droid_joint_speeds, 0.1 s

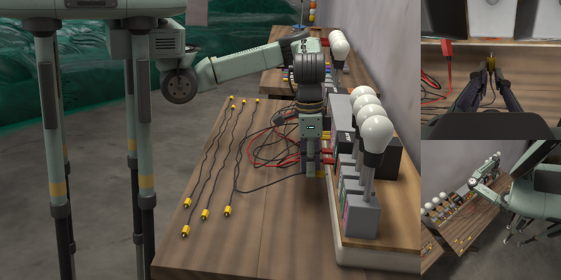R joints 8 106 82 106 -102 -93 -92, 461 -431 99, 10 -4 -99, -40 -92 0, 14. Torso joints 592. Base. Camera -55 -1389 588, 25 90 -37, 97 -26 2

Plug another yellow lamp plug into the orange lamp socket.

[0.01, 0.00, 0.01, -0.06, 0.01, -0.01, 0.01, 1.00, 0.000, 0.000, 0.000, 0.00]
